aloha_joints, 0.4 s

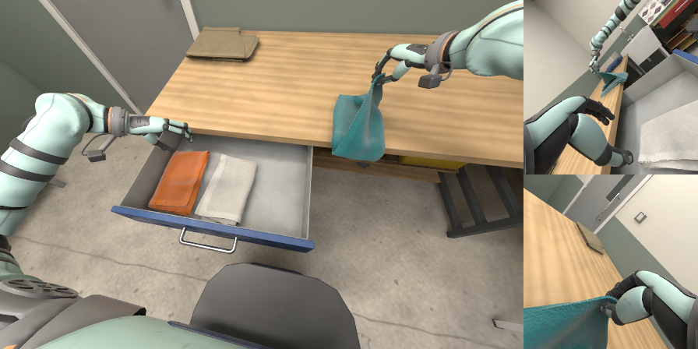R joints 97 71 -75 92 96 -40 26, 674 -180 942, 23 15 -96, 80 53 28, 0, tips 16 38 102, 18 47 105, 7 44 104. L joints 10 70 14 113 134 -74 -27, 455 312 872, 15 -30 -94, -42 84 -34, 53, tips 13 -6 105, 18 -72 105, 4 -72 105. Torso joints 141. Base. Head 12 46. Camera 206 17 1230, 47 14 -87, 19 -98 -5
[0.176, 1.227, 0.243, 1.978, 2.344, -1.294, -0.466, 0.66, 0.013, -0.006, 0.105, 0.018, -0.072, 0.105, 0.004, -0.072, 0.105, 1.685, 1.240, -1.316, 1.611, 1.668, -0.701, 0.452, 0.00, 0.016, 0.038, 0.102, 0.018, 0.047, 0.105, 0.007, 0.044, 0.104, 0.141, 0.000, 0.000, 0.000, 0.201, 0.800]

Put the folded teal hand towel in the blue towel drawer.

[0.175, 1.227, 0.244, 1.978, 2.344, -1.294, -0.467, 0.66, 0.013, -0.006, 0.105, 0.018, -0.072, 0.105, 0.004, -0.072, 0.105, 1.703, 1.109, -1.329, 1.447, 1.696, -0.750, 0.432, 0.00, 0.019, 0.069, 0.081, 0.016, 0.021, 0.090, 0.005, 0.034, 0.098, 0.141, 0.000, 0.000, 0.000, 0.200, 0.800]
